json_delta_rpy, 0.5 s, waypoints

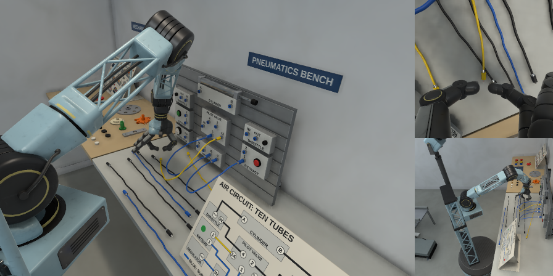R 787 61 72, -2 3 -100, -40 92 4, 15, tips 0 -21 158, 30 125 157, 0 18 160, -30 125 157. Base. Camera -202 -471 769, 84 25 -49, 31 -95 5

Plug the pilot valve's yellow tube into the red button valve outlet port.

{"arm": {"position": {"x": -22.6, "y": -9.1, "z": -63.1}, "rotation": {"roll": 0.1, "pitch": -0.3, "yaw": 2.3}, "thumb": {"thumb_x": 0.0, "thumb_y": 1.1, "thumb_z": 0.0}, "index": {"index_x": 0.0, "index_y": 0.5, "index_z": -0.2}, "middle": {"middle_x": 0.0, "middle_y": 0.0, "middle_z": -0.1}, "ring": {"ring_x": 0.0, "ring_y": 0.4, "ring_z": 0.3}}, "base": {"forward": 0.1, "left": 0.0, "turn_left": 0.0}}
